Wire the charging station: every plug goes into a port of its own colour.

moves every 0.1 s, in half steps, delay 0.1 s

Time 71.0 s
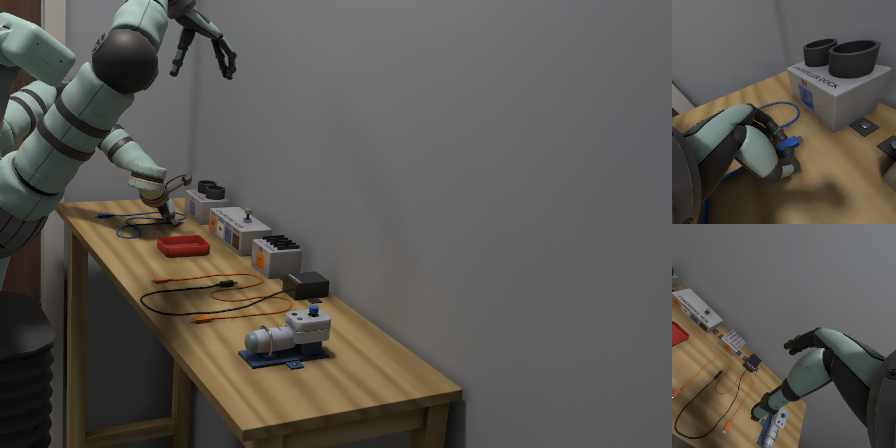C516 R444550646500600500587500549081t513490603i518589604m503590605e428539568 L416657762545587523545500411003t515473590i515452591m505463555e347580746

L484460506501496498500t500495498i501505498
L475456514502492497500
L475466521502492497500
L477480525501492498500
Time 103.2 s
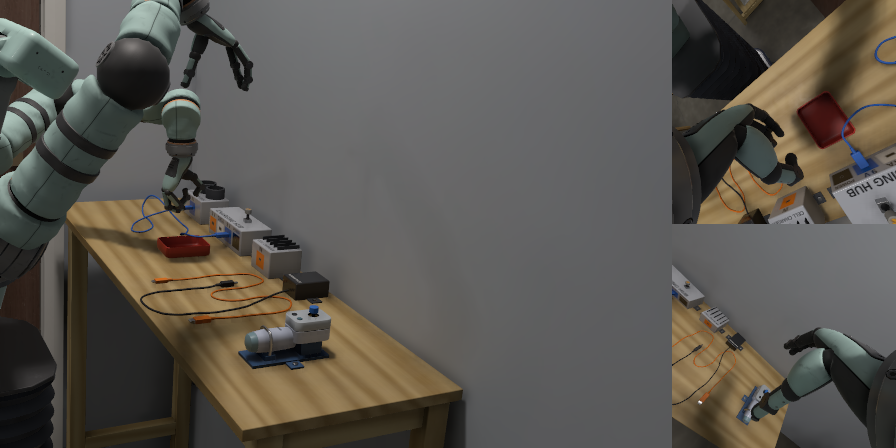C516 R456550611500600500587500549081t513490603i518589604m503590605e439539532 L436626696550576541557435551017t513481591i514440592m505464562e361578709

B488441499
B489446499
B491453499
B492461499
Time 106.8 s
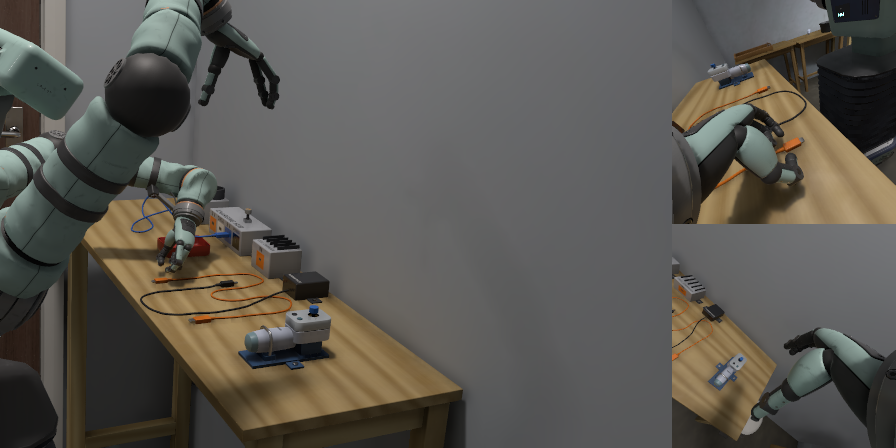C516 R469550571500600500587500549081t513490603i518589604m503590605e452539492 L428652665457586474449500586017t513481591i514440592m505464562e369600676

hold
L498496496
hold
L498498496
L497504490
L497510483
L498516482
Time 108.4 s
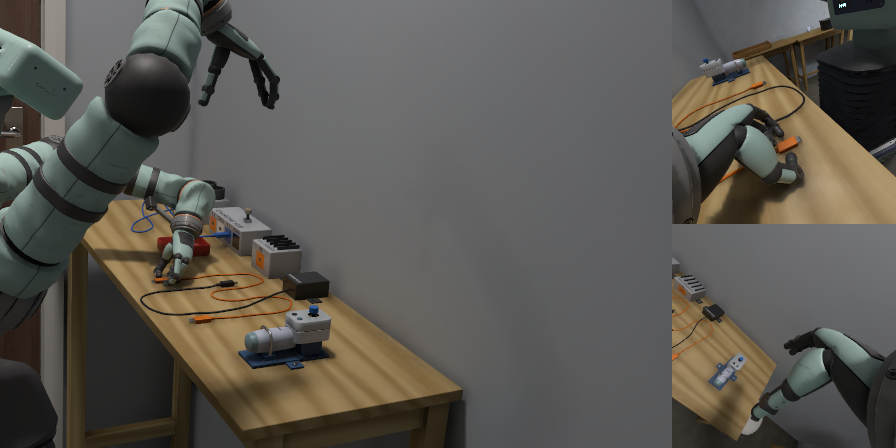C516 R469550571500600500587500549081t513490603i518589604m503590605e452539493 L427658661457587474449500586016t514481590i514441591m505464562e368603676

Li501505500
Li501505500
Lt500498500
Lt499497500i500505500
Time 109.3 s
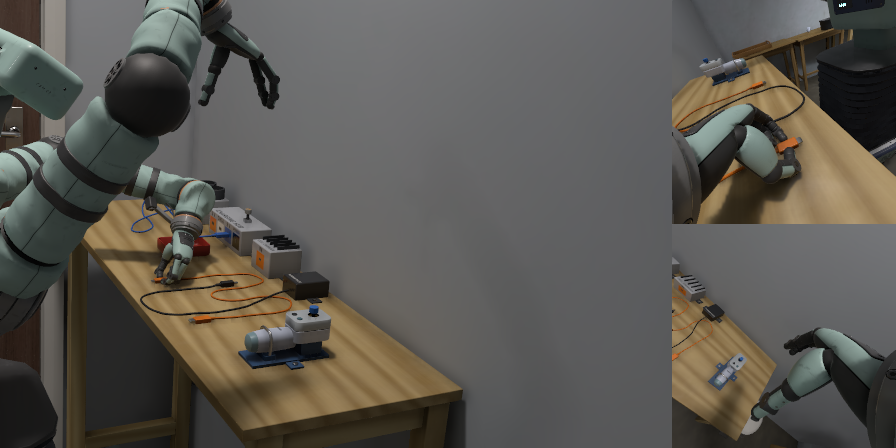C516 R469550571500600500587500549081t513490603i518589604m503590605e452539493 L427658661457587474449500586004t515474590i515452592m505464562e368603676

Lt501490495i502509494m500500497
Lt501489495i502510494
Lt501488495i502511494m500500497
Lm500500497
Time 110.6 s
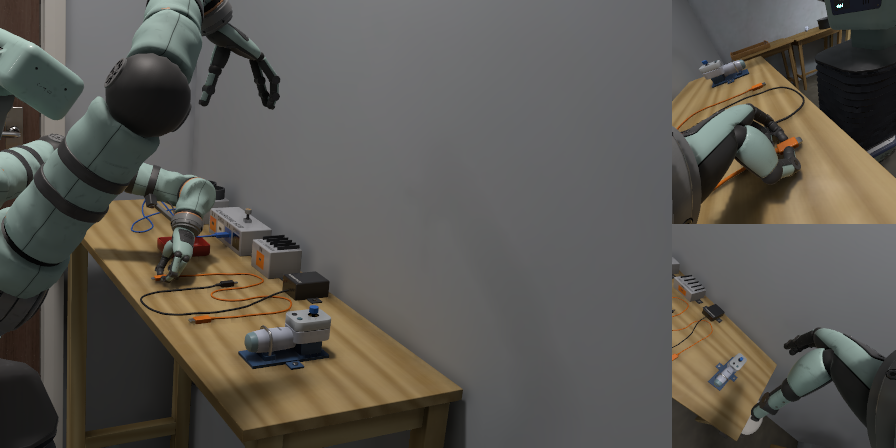C516 R469550571500600500587500549081t513490603i518589604m503590605e452539493 L428656661458588476451500587003t515474590i516452591m506463553e368602676

L510446503521536471500
L516450504528550461500
L520456507534560456500
L519464508538568458500
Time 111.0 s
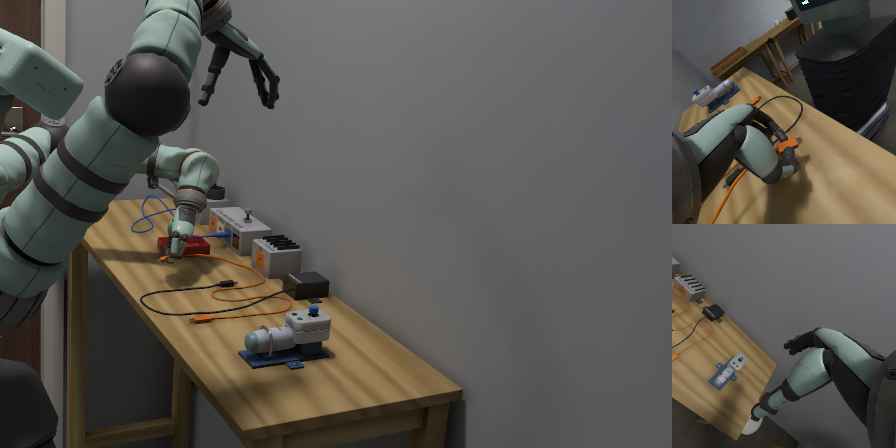C516 R469550571500600500587500549081t513490603i518589604m503590605e452539492 L430647663471595495469496595004t515474590i515452592m506462553e367594675

L520472510538572461500
L519478511538574468500
L519482511539576474500
L521486512540580479500
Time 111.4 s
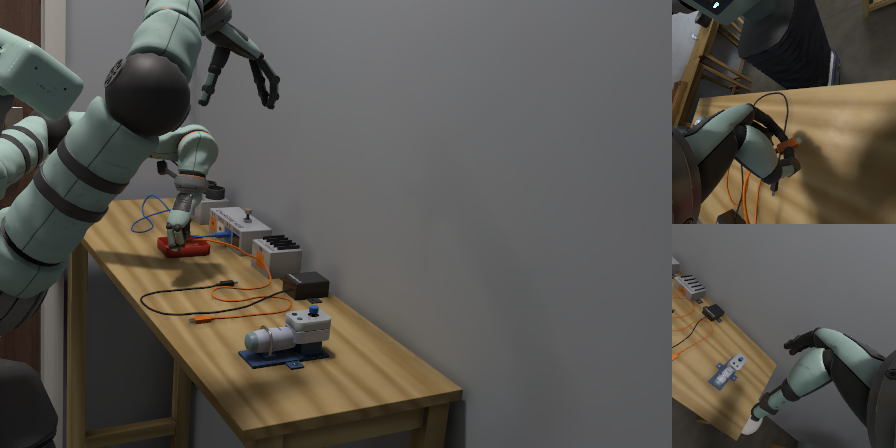C516 R469550571500600500587500549081t513490603i518589604m503590605e452539493 L437640667513594531522467592004t515474590i515452592m506462553e367587674

L521488515539580486500
L521492515539580494500t500494498
L521496515540580499500t500493497i501507496
L523500516541580505500t501491496i502509495
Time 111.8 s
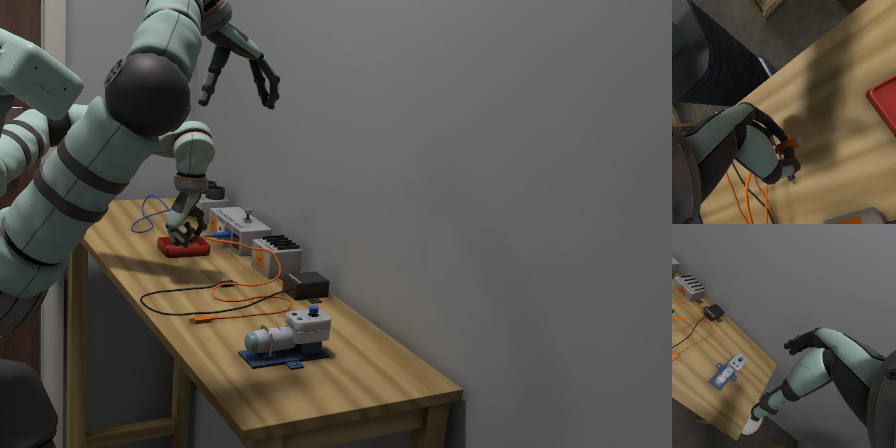C516 R469550571500600500587500549081t513490603i518589604m503590605e452539493 L443637671546580538563440550004t515474590i515452592m506462553e368583673

L524502518542578510500t501490496i502510494e521478488
L525504516542576518500t501489495i502511493e529482487
L525508516544576524500t501488494e532486486
L527514517543574529500i502512492
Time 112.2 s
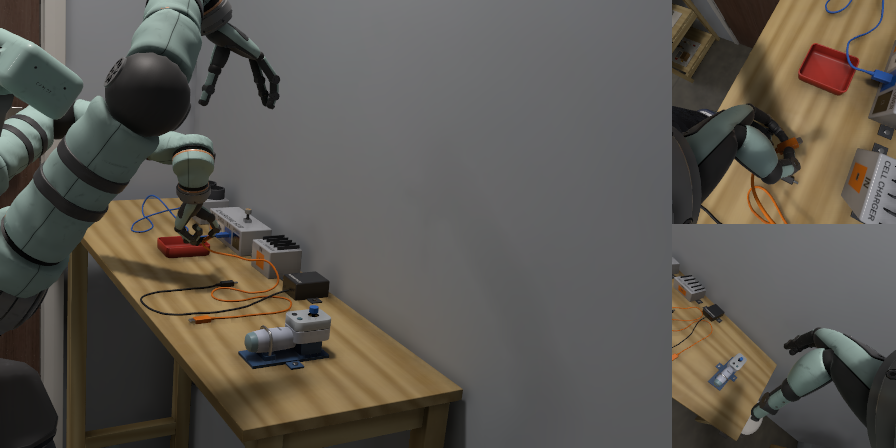C516 R469550571500600500587500549081t513490603i518589604m503590605e452539492 L449638675561574529579441485004t515474590i516452592m506462553e372579671

L527516517541570535500
L528522515542562538500
L528526515539554538500
L527526514531542532500
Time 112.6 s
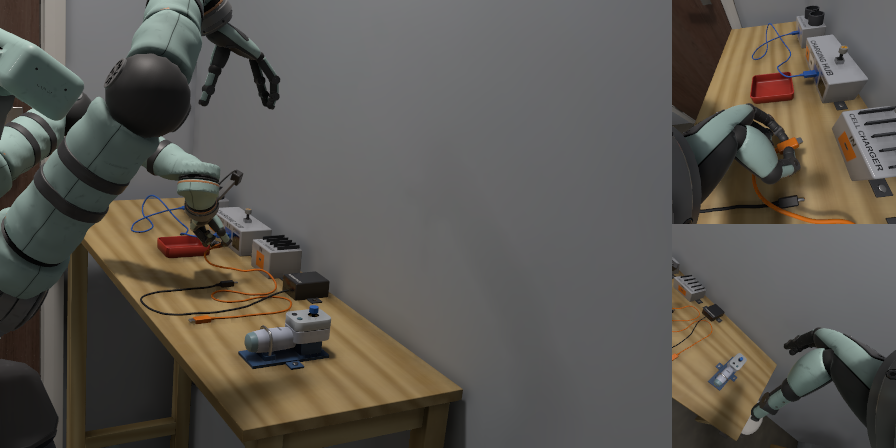C516 R469550571500600500587500549081t513490603i518589604m503590605e452539493 L454642678556580522569469434004t515474590i516452592m506462553e380577667

L522526511521528522500
L514518508512514511500
L505508504t501490496i501510494
L502502501500502500500t501494498i501507496
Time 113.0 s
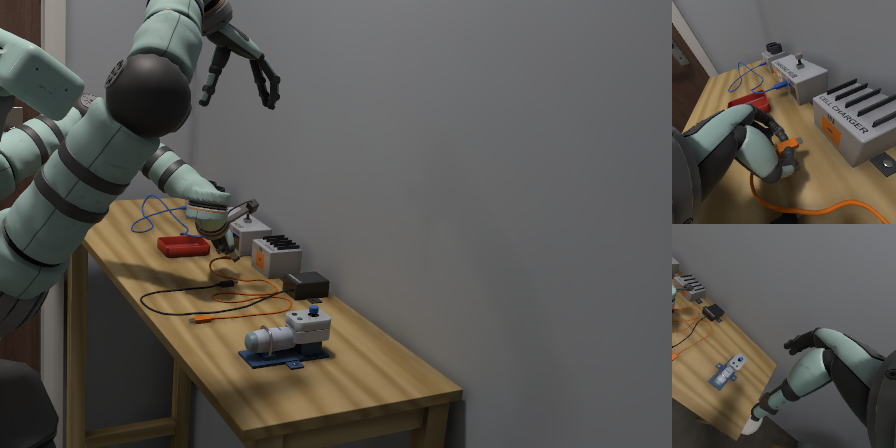C516 R469550571500600500587500549081t513490603i518589604m503590605e452539493 L460649682544586525550499413004t515474590i516452592m506462553e388578664

Lt501495498i501506497
hold
L500498497501500498500
hold
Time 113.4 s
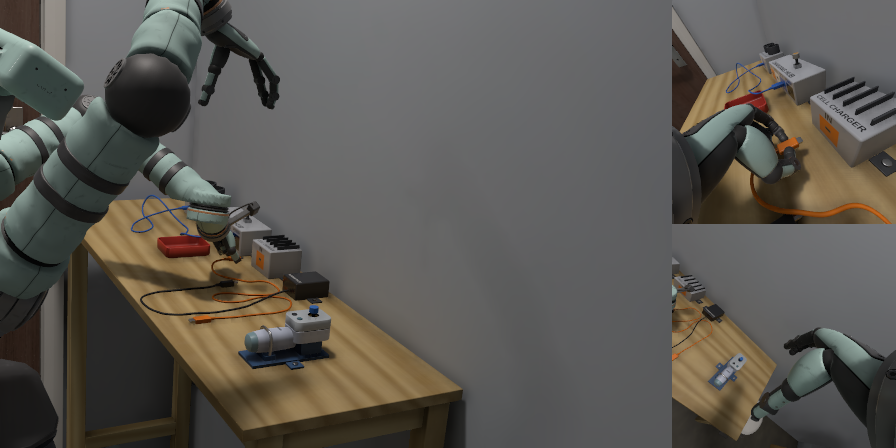C516 R469550571500600500587500549081t513490603i518589604m503590605e452539493 L461650682544586524549499413004t515474590i516453592m506462553e388579664

hold
L498496499
hold
L500496500t501494497i501506496
L506498505t500492497i501508495
L514502508497500500500
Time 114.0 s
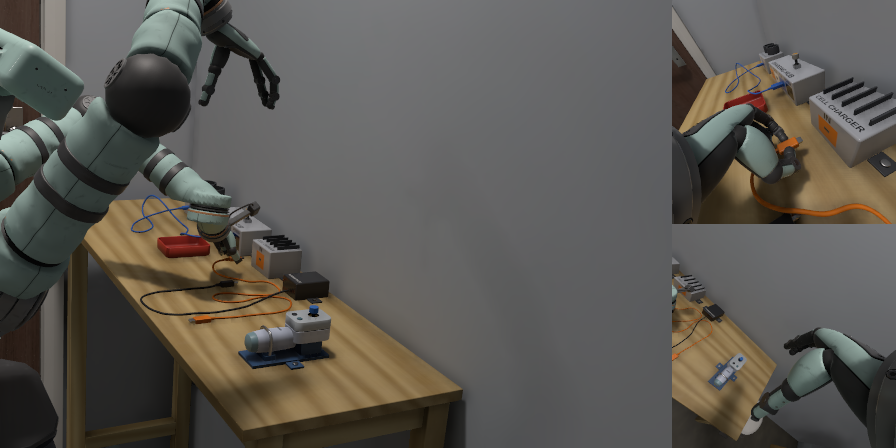C516 R469550571500600500587500549081t513490603i518589604m503590605e452539493 L461650682545586525549499413004t516474590i516453592m506462553e388579664

L522504514t501490496i502509495
L527504517498500499500t501490496
L521500512t501489495i502510494
L511496505t501488495i502512493
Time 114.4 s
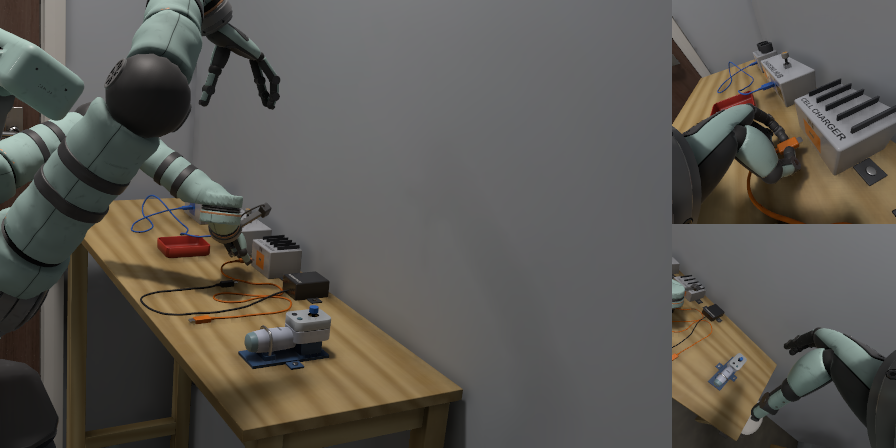C516 R469550571500600500587500549081t513490603i518589604m503590605e452539493 L467651686544587523549498413004t516474590i516452592m506462553e392582663

L504496501t501491496i501510494
L502496501
hold
hold
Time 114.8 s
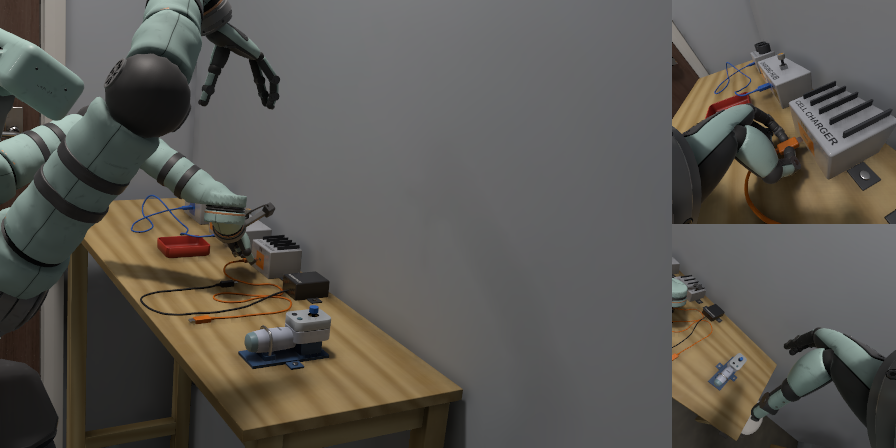C516 R469550571500600500587500549081t513490603i518589604m503590605e452539492 L468651686545586523549498413004t516474591i516453592m506462553e393583663

hold
L504496501
L508496503
L506496502
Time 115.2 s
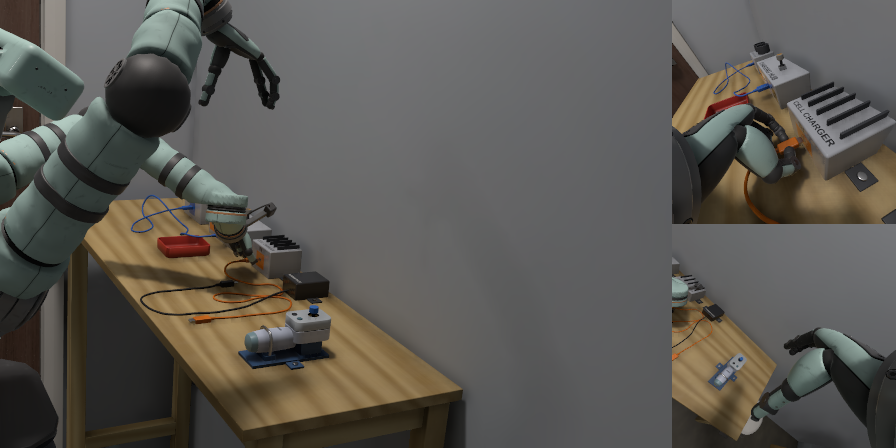C516 R469550571500600500587500549081t513490603i518589604m503590605e452539493 L469651687545586523549498413004t516474591i516453592m506462553e393583663

Lt501490496
L502498501t502488494i502512492
L503500502t502486493i502514491
Lt503484492i503515490
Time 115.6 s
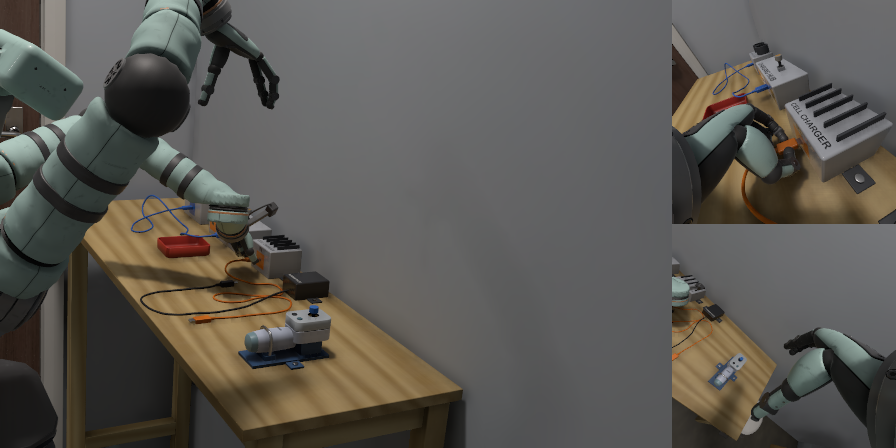C516 R469550571500600500587500549081t513490603i518589604m503590605e452539493 L470651687545586523549498413004t515474591i515453592m506462553e394583662

L503498500t503482490i504516488
L504498501t503480489i504518487
L506496502
hold
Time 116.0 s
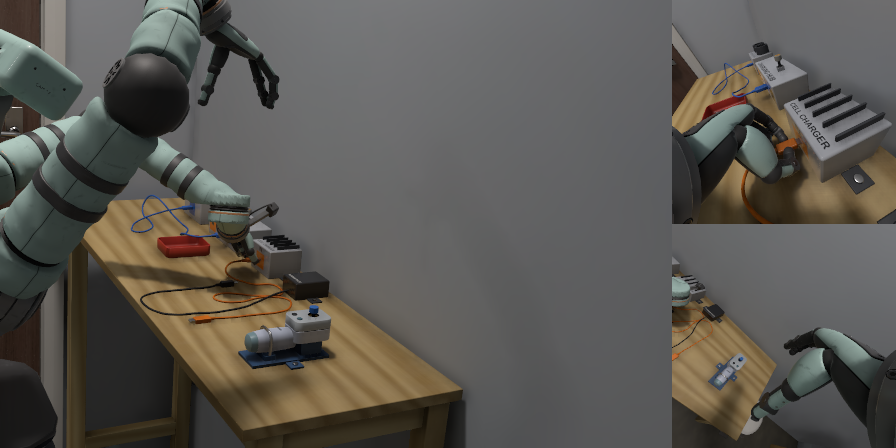C516 R469550571500600500587500549081t513490603i518589604m503590605e452540493 L470651687545586523549498413004t515474590i515452592m506462553e394584662

L504498501
hold
hold
hold
L503498500503500502500t506478487i505521484
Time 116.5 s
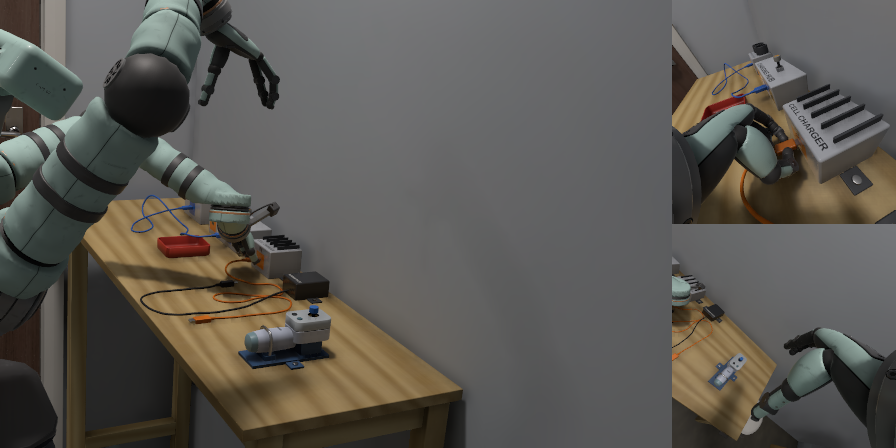C516 R469550571500600500587500549081t513490603i518589604m503590605e452540493 L470651688545586523549498413003t513473590i516452592m506462553e394584662

L503498502508500506500t506475484i506523480
L504498501
L506498499500500500500t506475483
L506498499492500494500
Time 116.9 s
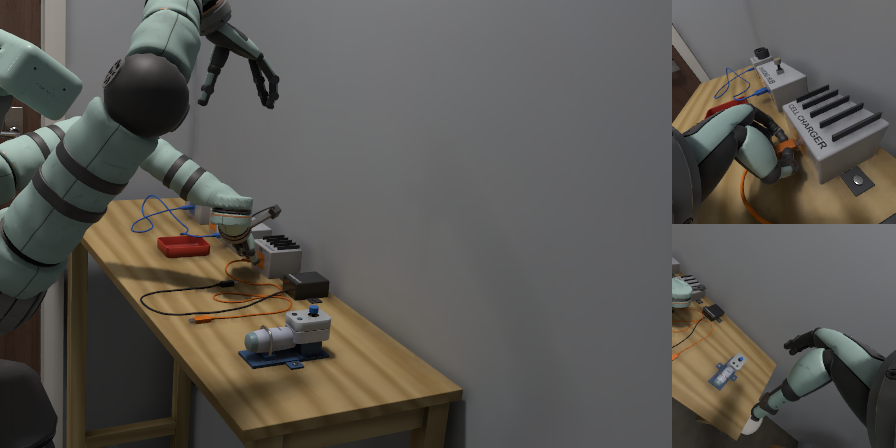C516 R469550571500600500587500549081t513490603i518589604m503590605e452540493 L470651688543587526549502413003t513473591i515452592m506462553e396584661

L507498500487500491500
L506500502489500495500
L506500502
L506498502503502502500
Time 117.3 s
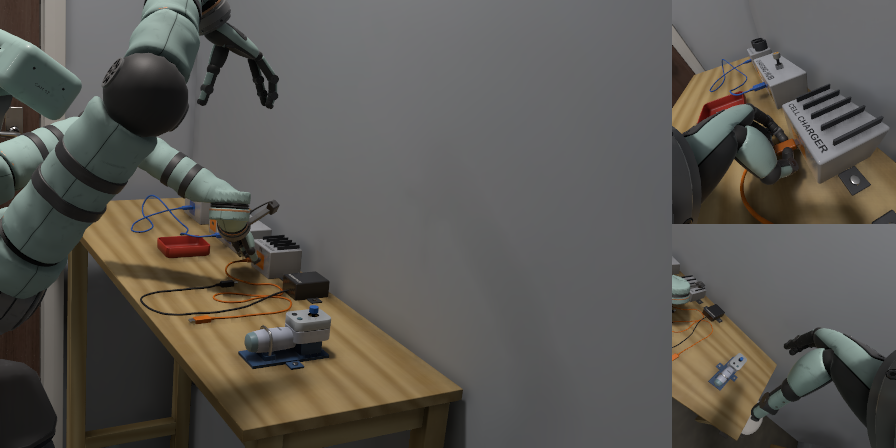C516 R469550571500600500587500549081t513490603i518589604m503590605e452540493 L470651688546586521550494413003t513473591i515452592m506462553e394584663

L509498501509502504500
hold
hold
L504496501
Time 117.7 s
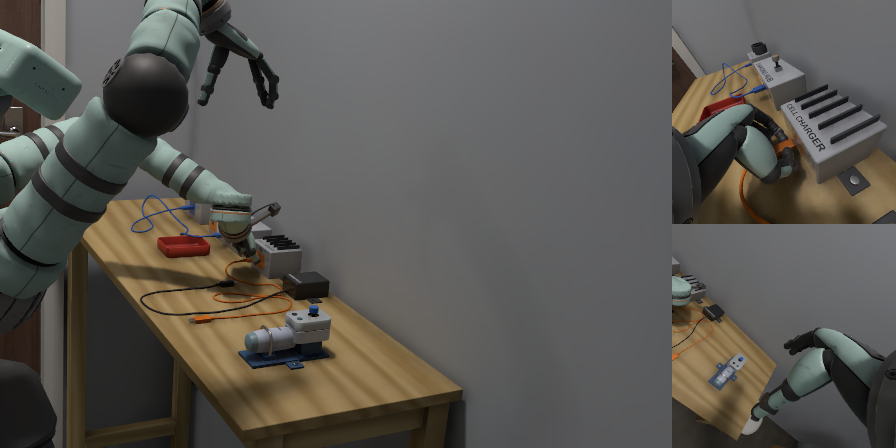C516 R469550571500600500587500549081t513490603i518589604m503590605e452540493 L471651688545586523549497413003t513473590i515452593m506462553e395584662

hold
hold
hold
L507498500
L510498503
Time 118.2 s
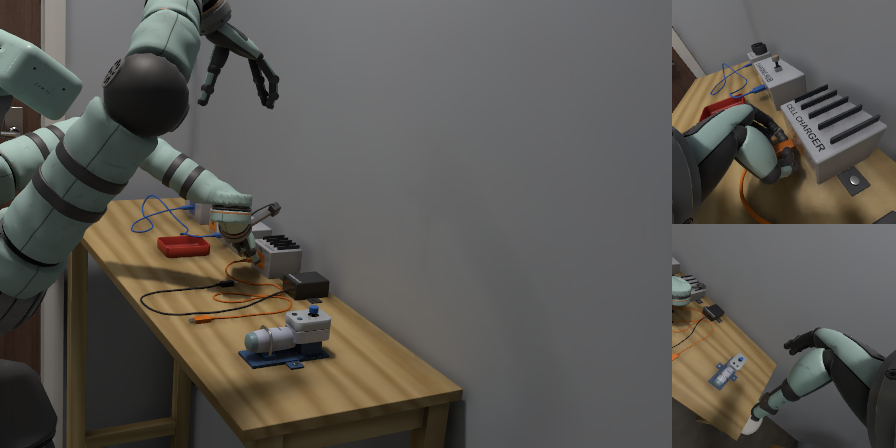C516 R469550571500600500587500549081t513490603i518589604m503590605e452540493 L471651688545586523549497413003t513473590i515452593m506462553e395584662

L514496505
L516496504t508475484i507524479
L515500503t506476483i506524479
L510498503
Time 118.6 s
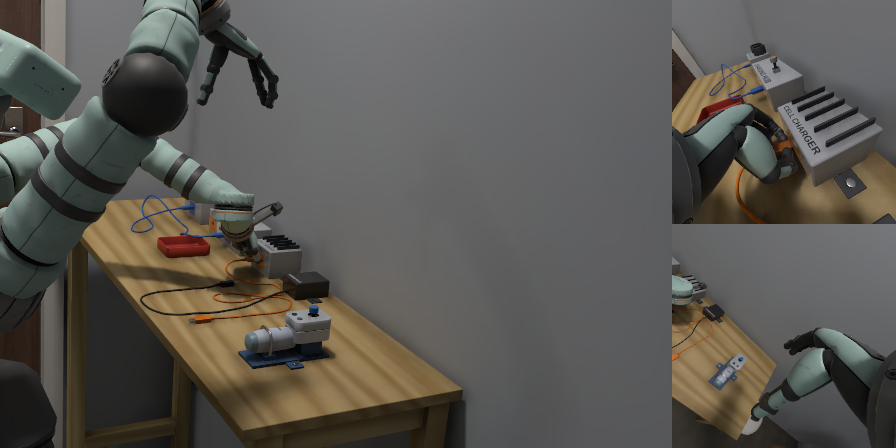C516 R469550571500600500587500549081t513490603i518589604m503590605e452540493 L472651689545586523549497413003t513473590i515452593m506462553e396585661

L510494503
hold
hold
hold
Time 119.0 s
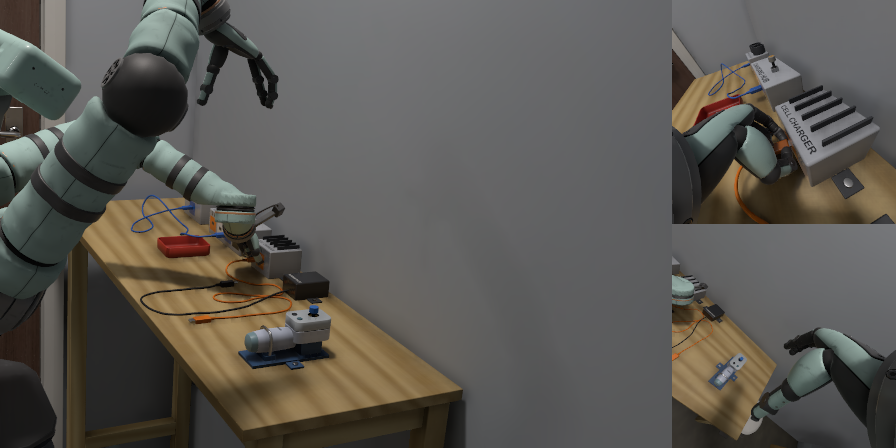C516 R468550571500600500587500549081t513490603i518589604m503590605e452540493 L473652689545586523549497413002t512472590i515452592m506462553e397585661

L504496501t503487493i503514491
L500496497t500501500i500501500
L498496496i500499500
L495496496t500502500i500499500
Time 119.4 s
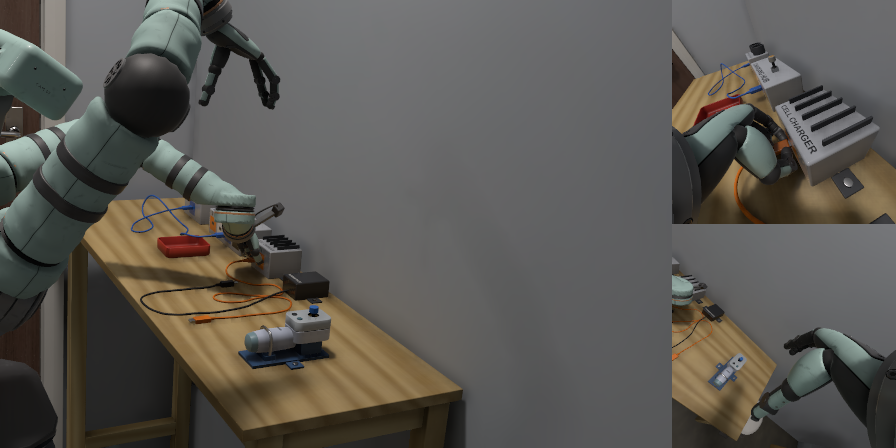C516 R469550571500600500587500549081t513490603i518589604m503590605e452540493 L473651689545586523549497413002t512472590i515452593m506462553e396585661

L487498491502500501500t500502500i500499500
L478498486t500503500i500498500
L473496483502500501500t500507501i499492499m500501504
L471496482t501504500i499491498m500500505
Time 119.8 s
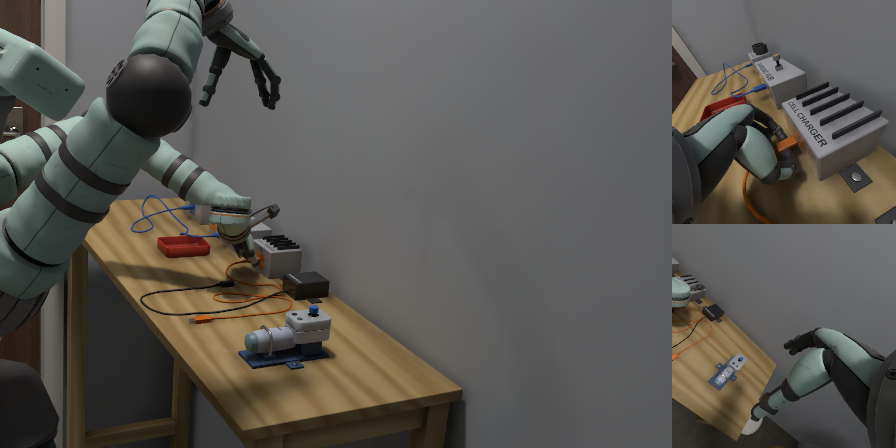C516 R469550571500600500587500549081t513490603i518589604m503590605e452539493 L470652687545586524549498413007t512475590i515449593m506462553e394584662

L479496488500498503500t502501500i500495499m500500505
L490498493i500499500m500500505
L497498498502500501500i500501500m500500504
Lm500501504
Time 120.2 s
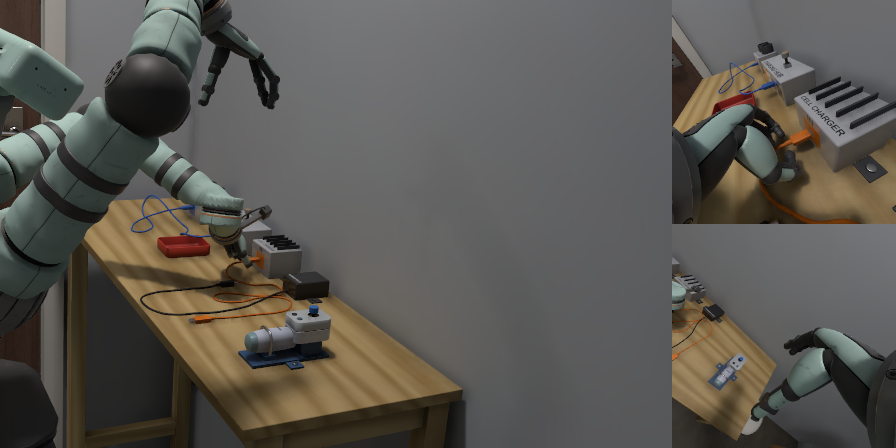C516 R469550571500600500587500549081t513490603i518589604m503590605e452539493 L466652685544587524550500413013t514478590i514442592m506463559e393582663

L497496498
Lm500500501
hold
hold
